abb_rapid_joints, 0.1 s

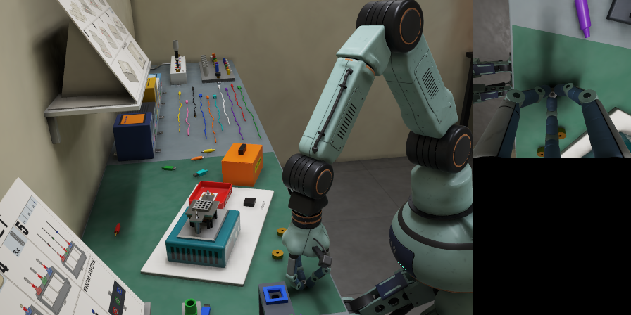R joints -32 18 114 -10 39 59, 356 228 815, 1 0 -100, 94 -34 1, 9, tips 0 -11 146, 11 6 146, -11 6 146. Torso joints 151. Base. Camera 558 987 1469, -8 -90 -42, -99 11 -4
MoveAbsJ [-31.6,17.8,113.6,-9.9,38.9,58.6], vmax, fine, tool0;
g_MoveTo 8.6;
Set_thumb [0.0,-11.3,145.7];
Set_index [11.2,6.1,145.9];
Set_middle [-11.2,6.3,145.8];
Set_torso [151.3];
Set_base [0.0,0.0,0.0];

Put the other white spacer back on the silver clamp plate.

MoveAbsJ [-31.8,16.8,113.3,-9.8,40.3,58.5], vmax, fine, tool0;
g_MoveTo 0.0;
Set_thumb [0.0,-4.5,142.7];
Set_index [1.1,0.6,140.8];
Set_middle [-1.8,1.0,140.7];
Set_base [0.1,0.0,0.0];
